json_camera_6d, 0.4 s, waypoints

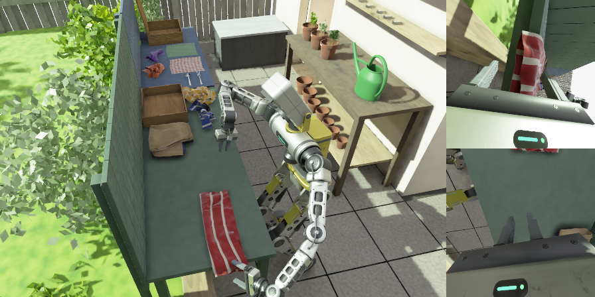R 3 4 1708, -14 78 61, -93 11 -36, 26. L 55 541 1395, -72 -16 67, -10 -94 -34, 90. Base. Camera 2112, -3 -75 -66
{"right": {"position": [0.003, 0.004, 1.708], "rotation": [0.349, 0.614, -0.708, -0.926, 0.113, -0.359], "gripper": 0.026}, "left": {"position": [0.055, 0.541, 1.395], "rotation": [-0.682, 0.311, -0.662, -0.102, -0.936, -0.336], "gripper": 0.090}, "base": [0.000, 0.000, 0.000]}

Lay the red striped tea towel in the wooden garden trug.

{"right": {"position": [0.003, 0.004, 1.708], "rotation": [0.349, 0.614, -0.708, -0.926, 0.113, -0.359], "gripper": 0.026}, "left": {"position": [0.032, 0.520, 1.417], "rotation": [-0.657, 0.336, -0.675, -0.097, -0.925, -0.366], "gripper": 0.090}, "base": [0.000, 0.000, 0.000]}
